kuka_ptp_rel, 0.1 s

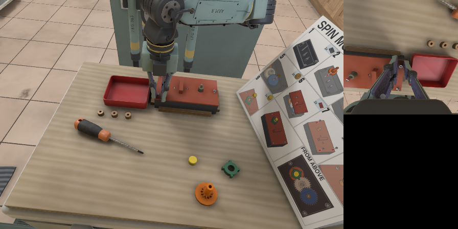R joints -73 106 68 118 65 101 120, 602 68 79, 0 0 -100, 16 -99 0, 14. Torso joints 562. Base. Camera 1032 135 516, -63 -3 -78, -14 99 7

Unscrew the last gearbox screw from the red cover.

PTP_REL {A1 0.89, A2 -1.62, A3 -0.83, A4 0.00, A5 0.82, A6 1.56, A7 9.74}
